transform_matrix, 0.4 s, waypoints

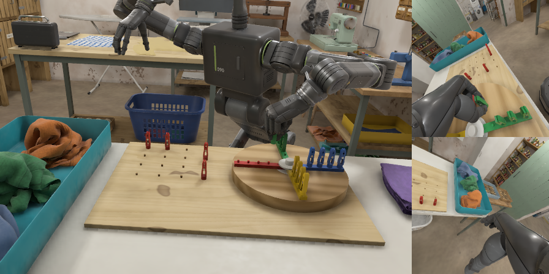R 437 -185 273, 0 0 -100, 100 0 0, 96, tips 15 -12 123, 21 106 124, 4 106 125, -13 107 122, -28 104 102. L 431 392 113, -8 -12 -99, -72 70 -3, 1, tips 15 -34 124, 16 -54 126, 7 -45 62, -10 -42 56, -22 -42 51. Base. Camera 1253 773 510, -72 -55 -42, -62 78 4
right matrix: 0.001 1.000 0.000 0.437 1.000 -0.001 0.001 -0.185 0.001 0.000 -1.000 0.273; gripper: 0.096; thumb: 0.015 -0.012 0.123; index: 0.021 0.106 0.124; middle: 0.004 0.106 0.125; ring: -0.013 0.107 0.122; little: -0.028 0.104 0.102
left matrix: -0.695 -0.715 -0.077 0.431 -0.705 0.698 -0.122 0.392 0.141 -0.030 -0.990 0.113; gripper: 0.001; thumb: 0.015 -0.034 0.124; index: 0.016 -0.054 0.126; middle: 0.007 -0.045 0.062; ring: -0.010 -0.042 0.056; little: -0.022 -0.042 0.051
base: 0.000 0.000 0.000

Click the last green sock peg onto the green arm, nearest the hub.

right matrix: 0.001 1.000 0.000 0.437 1.000 -0.001 0.001 -0.185 0.001 0.000 -1.000 0.274
left matrix: -0.752 -0.653 -0.090 0.409 -0.645 0.757 -0.107 0.425 0.138 -0.023 -0.990 0.095; gripper: 0.000; thumb: 0.017 -0.047 0.120; index: 0.018 -0.041 0.121
